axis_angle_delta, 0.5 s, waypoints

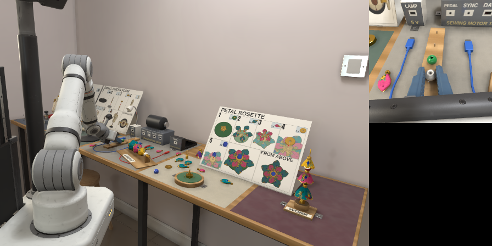R 65 705 26, 39 74 -55, 88 -47 0, 19. Base. Camera 385 -695 475, 3 97 -23, 100 -2 5

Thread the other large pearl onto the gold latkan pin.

position: 2.8 -2.3 6.9; rotation: 0.06 0.05 -1.00 3.7; gripper: 1.5
base: 0.0 0.0 0.0
